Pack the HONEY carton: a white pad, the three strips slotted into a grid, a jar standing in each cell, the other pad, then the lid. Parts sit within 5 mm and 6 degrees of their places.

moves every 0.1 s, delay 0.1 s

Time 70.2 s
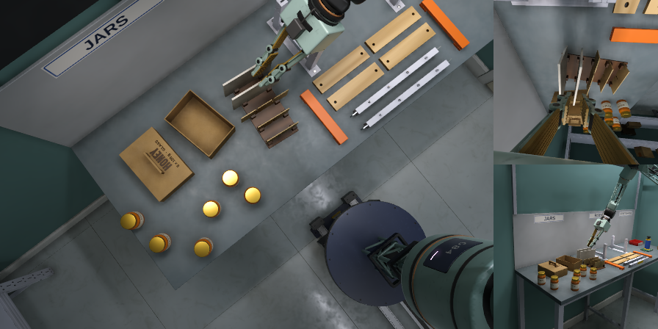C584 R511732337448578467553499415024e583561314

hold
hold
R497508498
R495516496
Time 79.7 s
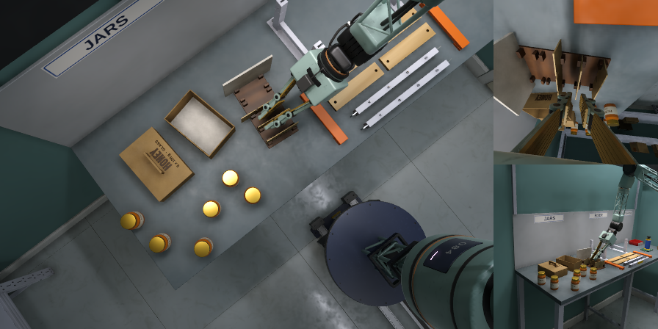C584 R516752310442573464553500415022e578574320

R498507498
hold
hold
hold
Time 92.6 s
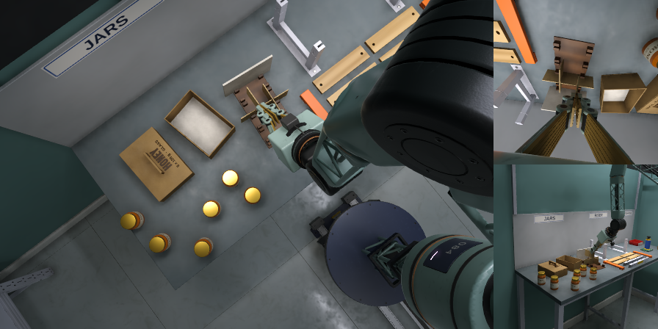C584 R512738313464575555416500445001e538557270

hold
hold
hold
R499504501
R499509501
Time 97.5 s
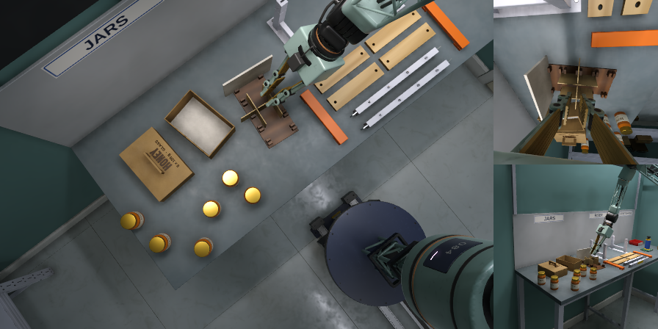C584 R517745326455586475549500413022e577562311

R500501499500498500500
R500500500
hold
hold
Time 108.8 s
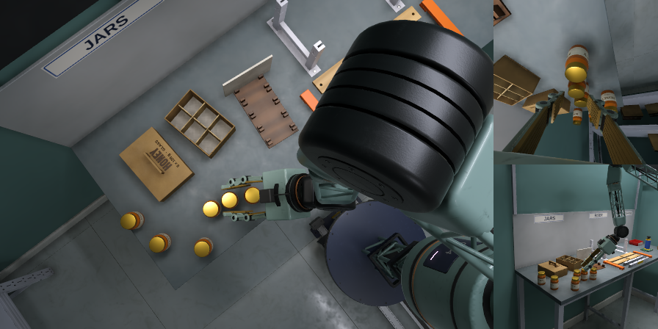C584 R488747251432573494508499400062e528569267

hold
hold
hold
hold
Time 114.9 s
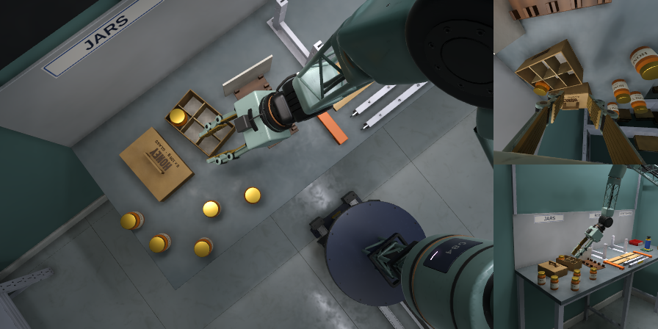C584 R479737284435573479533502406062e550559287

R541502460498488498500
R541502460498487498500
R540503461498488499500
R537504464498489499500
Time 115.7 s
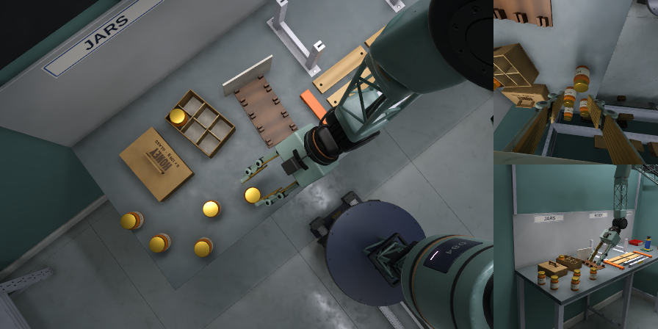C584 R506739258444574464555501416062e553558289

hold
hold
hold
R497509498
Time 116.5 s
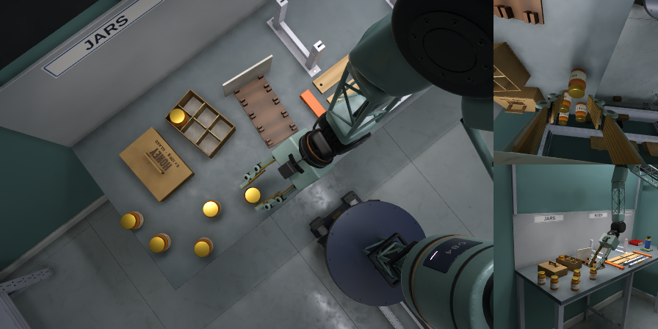C584 R505746255446574461557499418062e549564290

R498506499
R499502500501500500500
hold
hold
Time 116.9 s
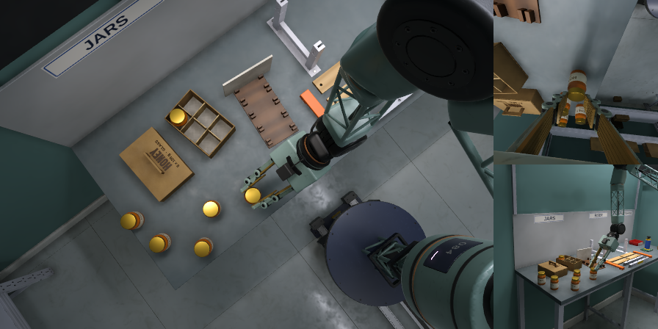C584 R504749255446575461557499418044e547568291

hold
hold
hold
R500488500
R499475502
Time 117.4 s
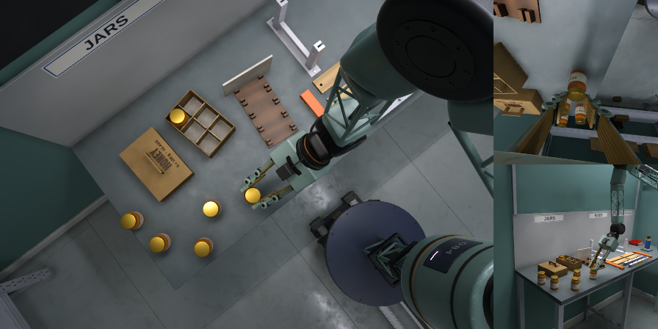C584 R504749255446575461557499418044e547566290

R495467509500503500500
R488468518500505500500
R480474529500506500500
R475478537500507501500
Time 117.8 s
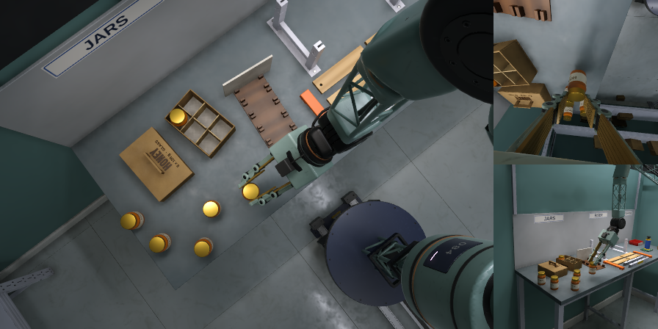C584 R502737259444575464554500416044e552556286

R472484543500508501500
R471486544500508501500
R470488543501508501500
R470490543502509501500
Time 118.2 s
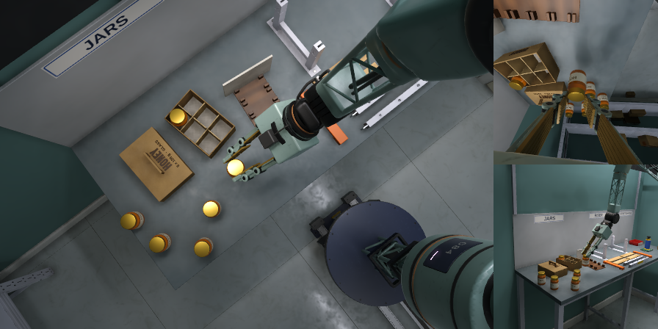C584 R491730276442575468546498411044e557551285

R471491543501509502500
R471492543501509502500
R471493543501509501500
R471493543502509501500
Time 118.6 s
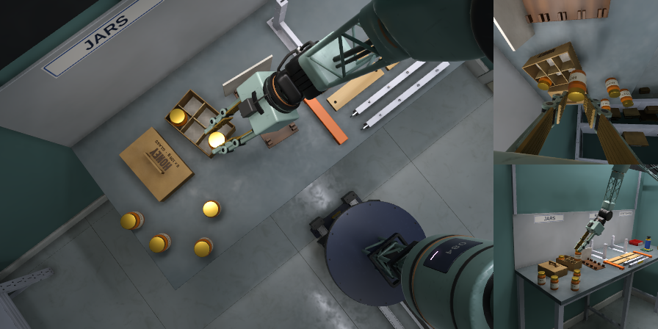C584 R478726294438575475536498407044e558551287

R471492544502509501500
R471493543501509501500
R473495539501508501500
R477497533502507502500
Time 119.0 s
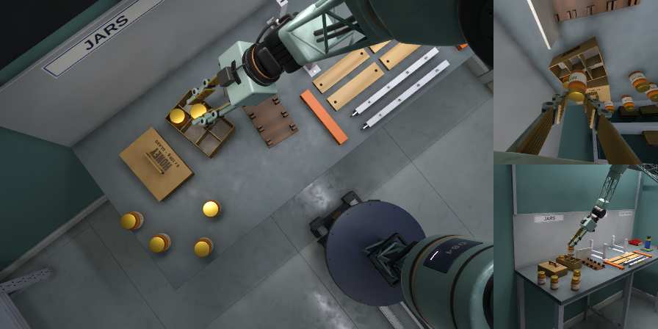C584 R466723312437575482525498403044e557554289

R484499524502506502500
R489501515
R494502507501503501500
hold
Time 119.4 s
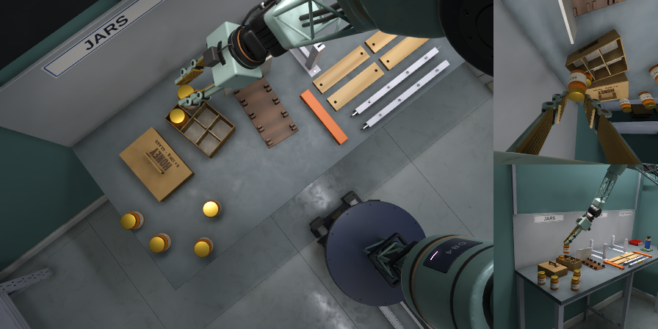C584 R459723324435575487518499402044e556558291

hold
hold
R501508500
R502518500
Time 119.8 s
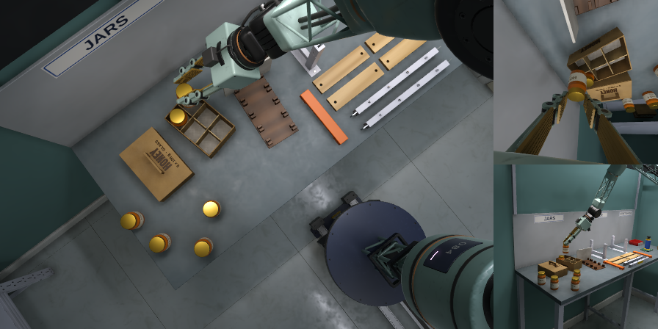C584 R458723324434575489517500401044e555558291

R502526500
R501528500
R500530500
R500532500
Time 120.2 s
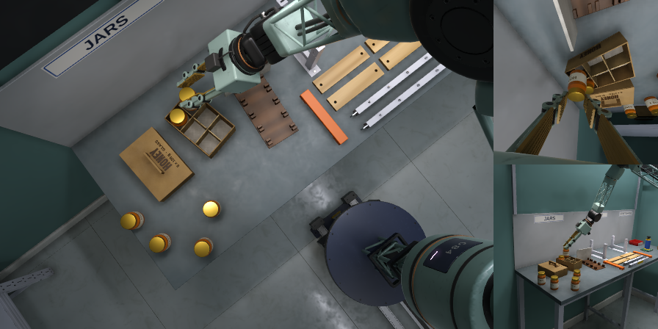C584 R459733324434575488517500401044e552565294

R500528500500500500500
R501520500
R501512499
R500506500
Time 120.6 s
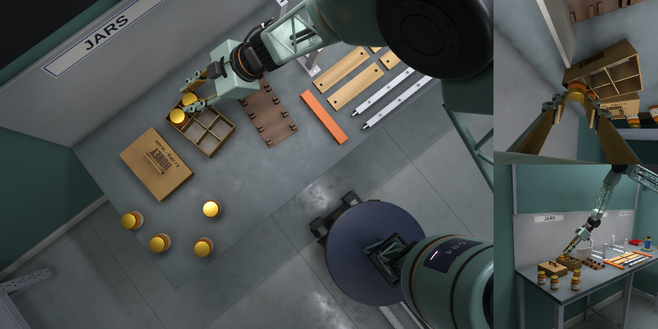C584 R459745324434574488517499402044e549575298

hold
R501501500500500500510
R501501499500500500506
hold
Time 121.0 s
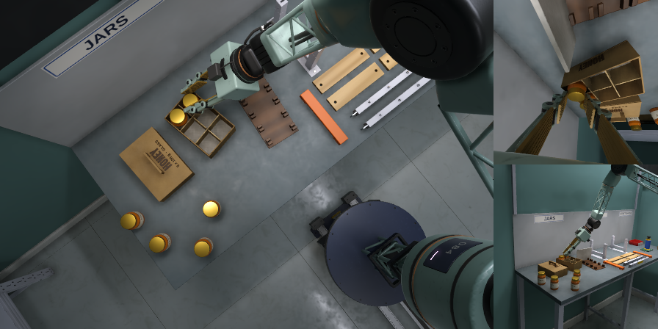C584 R459746324434574488517500401047e548576299

R500500500
hold
hold
hold
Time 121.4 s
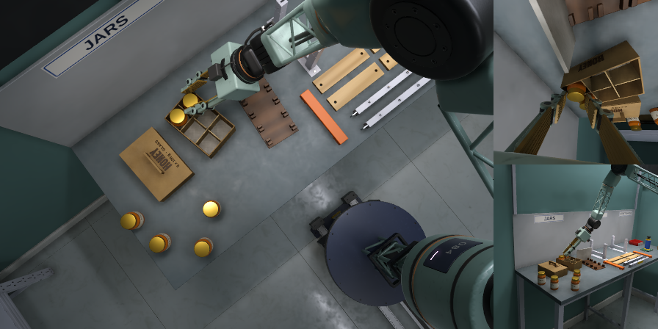C584 R459747324434575488517499401050e548576299

hold
R500488500
R500478497500500500512
R504477483500499500500
R508485467500498500500
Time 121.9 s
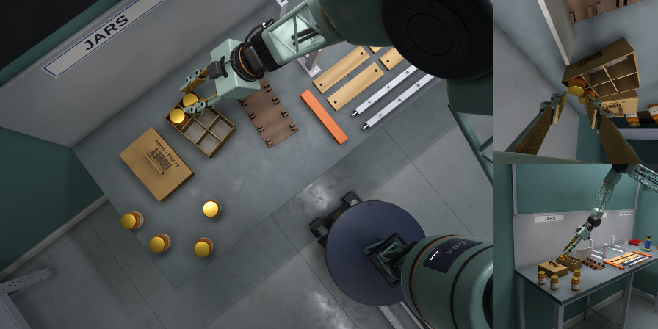C584 R459740323434574488517500401050e550572297

R510492455500497501500
R513495448500496501500
R513498445499496500500
R513499445498496500500
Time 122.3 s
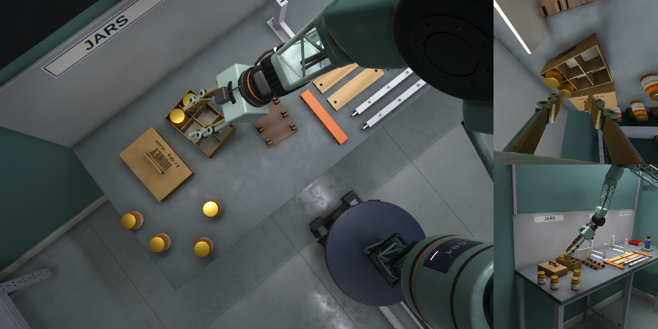C584 R464737304434574487521501402062e549564289

R513500445498495500500
R513500446499495501500
R513500444499495501500
R513501444498495500500
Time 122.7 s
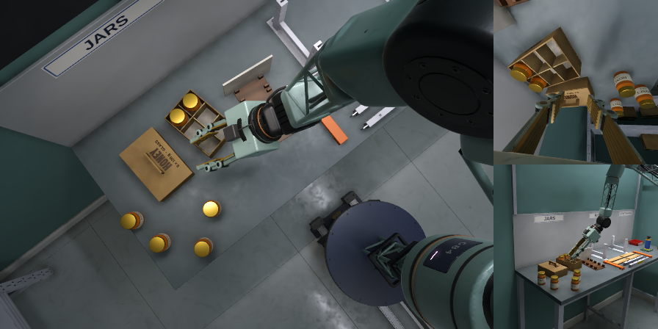C584 R469737281434573484525501403062e544560281

R513503445498495500500
R512503446498495500500
R512503451498495500500
R510504458498496500500
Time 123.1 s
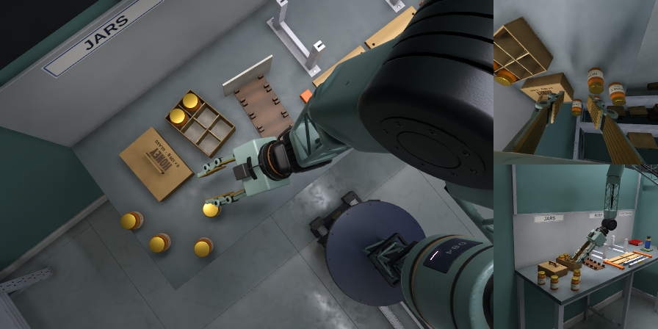C584 R475737258434573480530501405062e538558271

R507506469498497501500
R504507480
R502505491499498500500
hold
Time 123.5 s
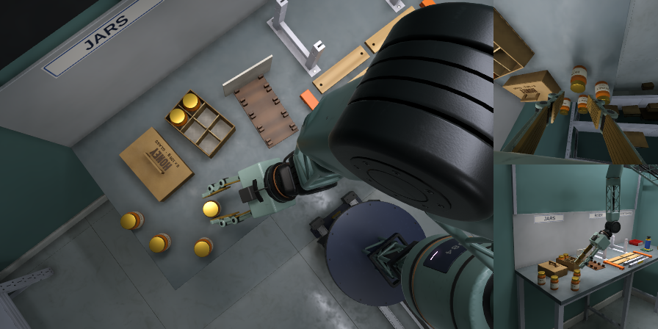C584 R478740246434572478533500405062e533560265

R500500499
R500500500
R499501500
R497507500
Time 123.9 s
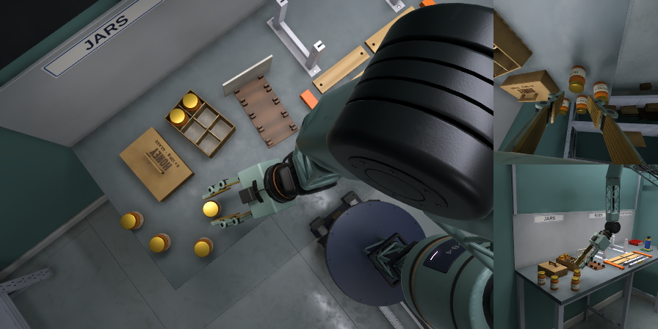C584 R478740246435572477534500406062e533561265

R493515498499500500500
R492520497
R493519498500500500472
R496512499
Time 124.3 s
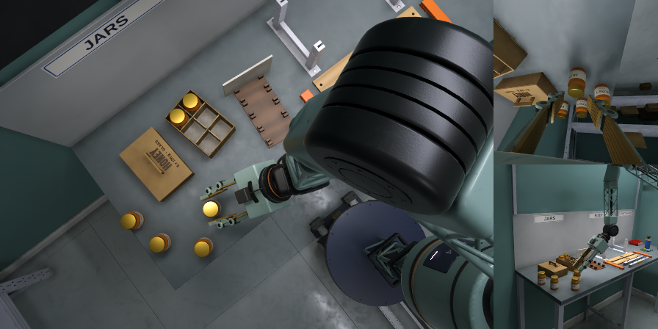C584 R475746245435572476534499406062e529566266

R498506499
hold
hold
hold
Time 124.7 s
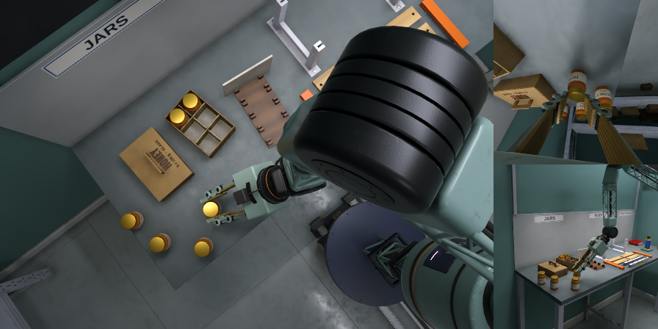C584 R474749245435572476534499406044e527570266

hold
R500488500
R499475502
R498466509500502500500
R496466520500504500500
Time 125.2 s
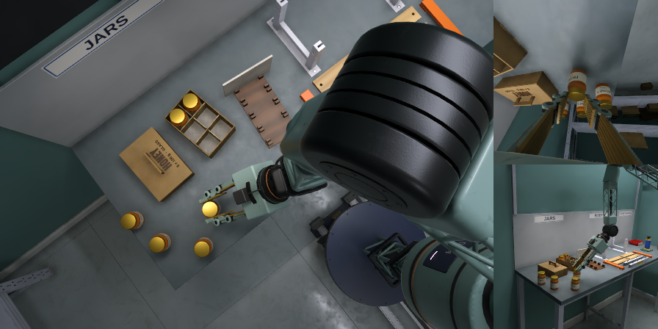C584 R474744245435572476534499406044e529565265

R493470533500505500500
R490475543500506500500
R488481548500506501500
R488485550500506501500
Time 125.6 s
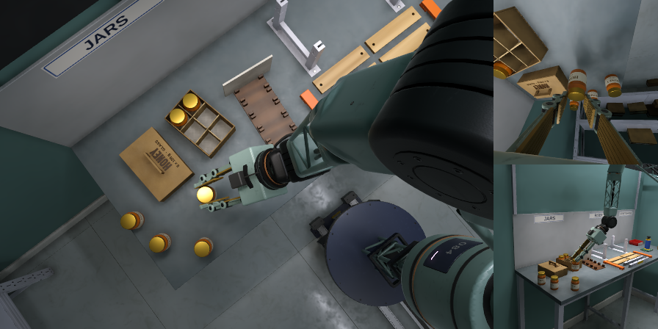C584 R471730260434573481526499404044e542552268

R488487551500507501500
R488488550501507501500
R488489551502507501500
R488490550502507501500
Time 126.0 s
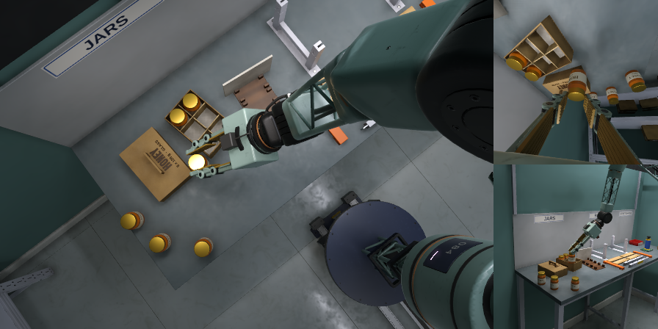C584 R466726279432572485519498402044e547550273

R489492545501507501500
R490495538501506501500
R493498528501505501500
R495501518
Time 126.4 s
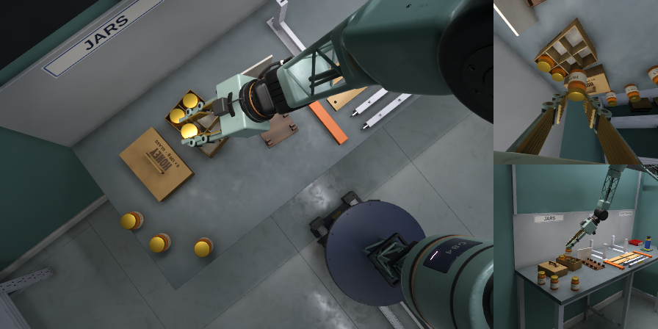C584 R462722298431572491512498401044e551551279

R497501509501502500500
hold
hold
R501500499
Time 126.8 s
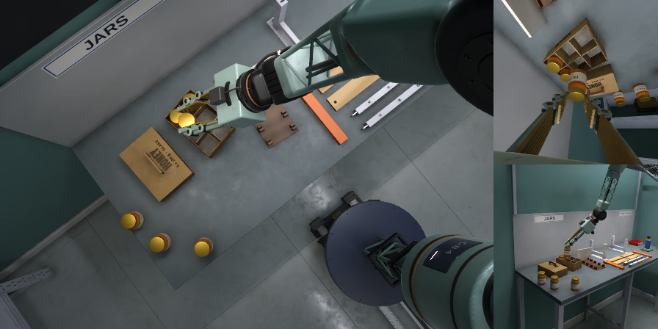C584 R460723304431572493509499400044e551552281

R501502499
R501509499500500501500
R501518500501501501500
R501526500
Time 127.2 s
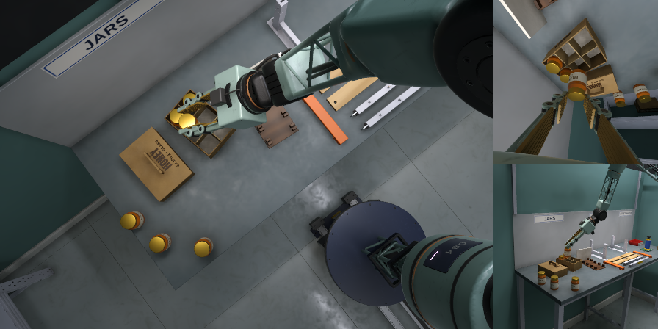C584 R461724303431572494508499400044e551553281

R501529499
R500531500
R500532500
R500527500
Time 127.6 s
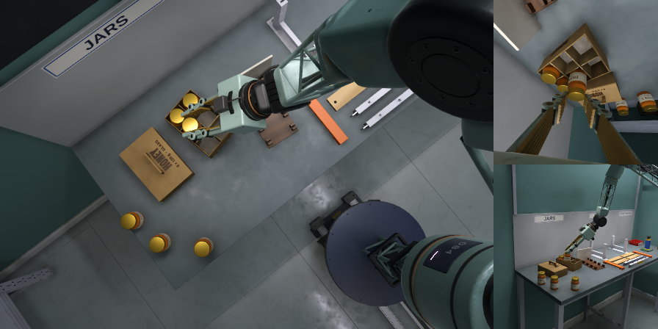C584 R461736303430571495508500400044e546563285

R501520500
R501512500
R500506500
hold
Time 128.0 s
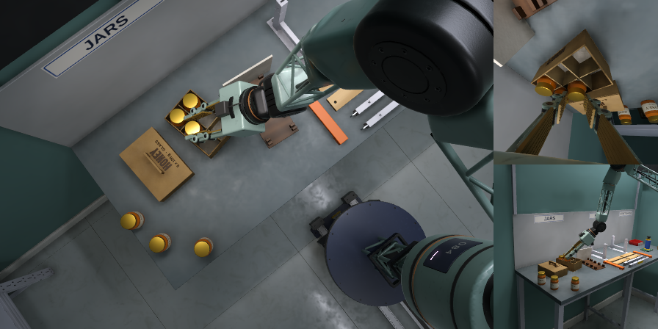C584 R461746303430571495508500400044e542571288

R500501500500500500510
R500501500500500500506
hold
hold
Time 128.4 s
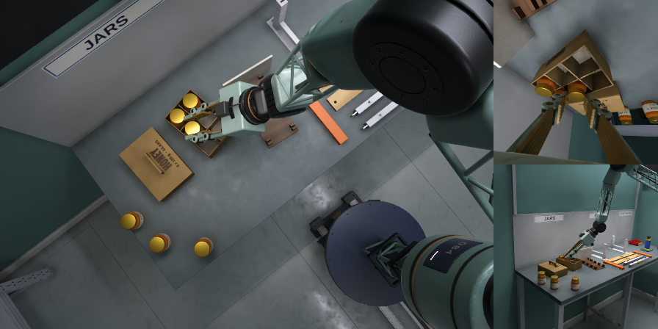C584 R461746303430571495508500400047e542571288

hold
hold
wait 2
R500489500
R501478497500499500512
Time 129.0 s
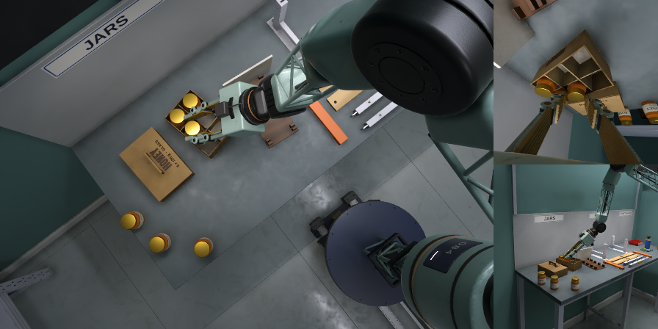C584 R461746303430571495508500400050e542572288

R503477484
R504486469500497499500
R504493456500496500500
R506496450499495500500
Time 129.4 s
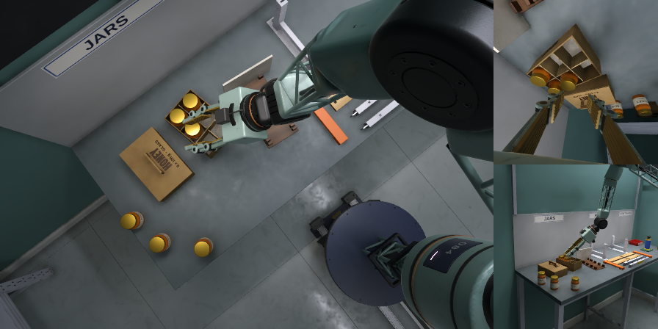C584 R462738294431572493510501401062e543564283

R507498447499495500500
R506499447499495500500
R506499447499495500500
R506500448499494500500
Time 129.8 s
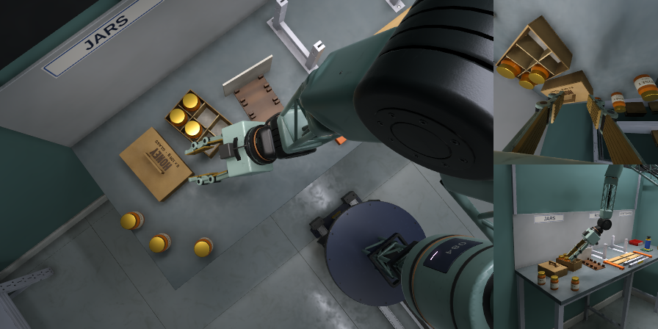C584 R465737272431571489516501401062e538560273

R506501448499494500500
R507501448499494500500
R507501447499494500500
R507501447499495499500
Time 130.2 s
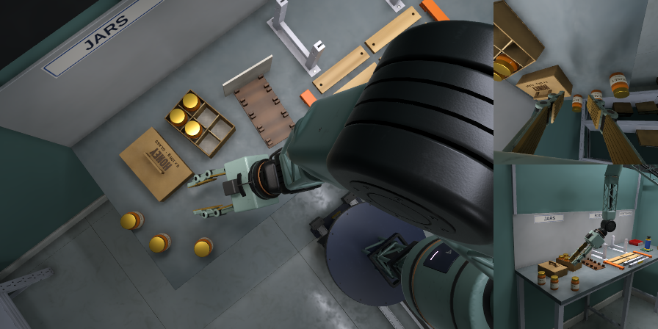C584 R468737250432572485523501403062e532559261

R506502448499495499500
R506502449499495500500
R506504454499495500500
R505505461499495500500
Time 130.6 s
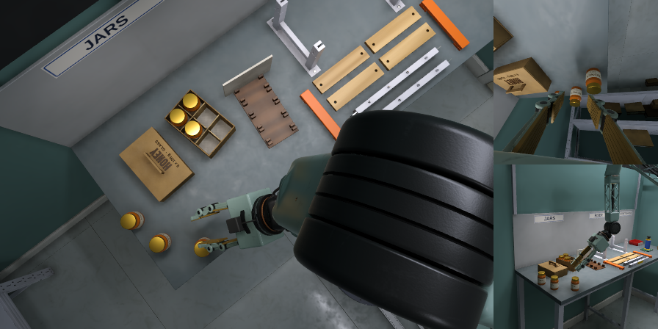C584 R470738228433572481529501404062e525559247

R503505472499496500500
R502506482
R501504491
R500501498499499500500
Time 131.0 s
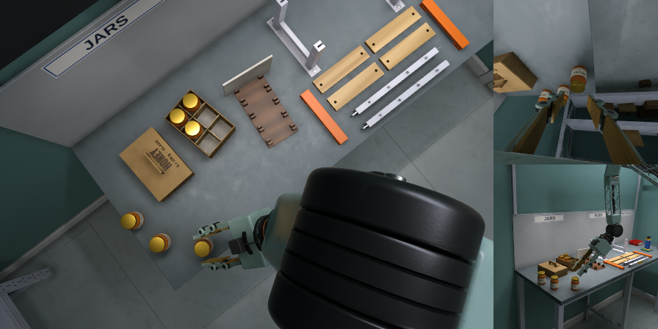C584 R471740217434572478532501405062e519562238

hold
hold
R497508499500499500500
R494515498
